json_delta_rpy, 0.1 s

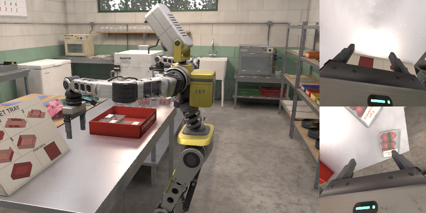R 330 -635 152, 0 1 -100, -20 -98 -1, 105. L 420 399 152, 0 0 -100, 0 100 0, 101. Base. Camera -241 1460 586, 25 -93 -26, -96 -26 0

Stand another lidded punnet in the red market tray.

{"right": {"position": {"x": -6.1, "y": -20.4, "z": -5.4}, "rotation": {"roll": 0.3, "pitch": 0.0, "yaw": -0.3}}}
